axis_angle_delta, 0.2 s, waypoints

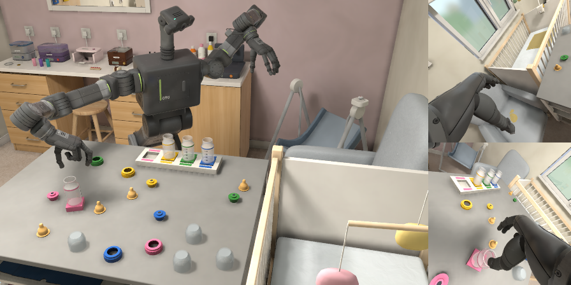R 486 -512 171, 0 1 -100, 25 97 2, 69, tips 15 4 124, 24 88 125, 7 89 125, -10 40 66, -22 39 60. L 401 287 346, 17 4 -98, -96 -20 -17, 96, tips 15 12 123, 21 -106 124, 4 -106 125, -13 -107 122, -28 -104 102. Base. Camera 1711 -570 848, -79 38 -47, 44 90 -2

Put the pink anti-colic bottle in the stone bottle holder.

right position: 1.0 -2.5 -2.2; rotation: -0.61 0.33 -0.72 1.4; thumb: 0.0 0.0 0.0; index: 0.0 0.1 0.0; ring: 0.0 0.1 0.0; little: 0.0 0.0 0.0
left position: 0.0 0.0 0.0; rotation: -0.99 0.14 0.09 0.1
base: 0.0 0.0 0.0
